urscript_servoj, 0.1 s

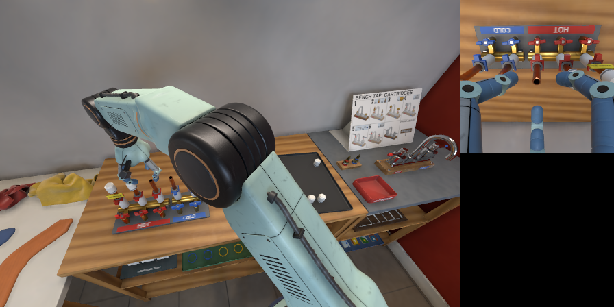R joints -42 38 64 -5 74 -17, 463 403 1092, 1 -1 -100, 50 86 0, 56, tips 0 -36 146, 31 18 146, -31 18 146. Torso joints 306. Base. Head -11 45. Camera 50 195 1561, 69 -13 -71, -18 -98 0
servoj([-0.7277, 0.6716, 1.1093, -0.0805, 1.2876, -0.2962])
rq_move(155)
set_thumb([0.000, -0.036, 0.146])
set_index([0.031, 0.018, 0.146])
set_middle([-0.031, 0.018, 0.146])
set_torso([0.306])
set_base([0.000, 0.000, 0.0000])
set_head([-0.1842, 0.7868])

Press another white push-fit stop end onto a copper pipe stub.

servoj([-0.6676, 0.5542, 1.3181, -0.0843, 1.1987, -0.3303])
rq_move(153)
set_index([0.032, 0.018, 0.146])
set_middle([-0.032, 0.018, 0.146])
